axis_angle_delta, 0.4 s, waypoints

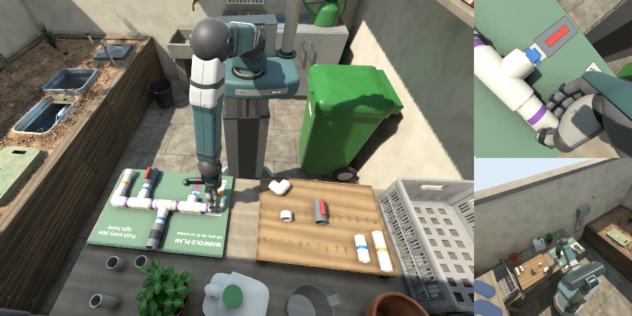R 498 -164 929, 60 -2 -80, -80 3 -60, 27, tips 15 26 124, 24 69 125, 6 68 125. Base. Camera 877 -55 1732, -61 0 -79, 2 100 -2

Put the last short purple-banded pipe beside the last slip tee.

position: 0.1 -0.2 -0.3; gripper: 1.2; thumb: 0.2 1.8 -0.5; index: -0.1 -0.9 -0.2; middle: 0.0 -0.9 -0.3
base: 0.0 0.0 0.0
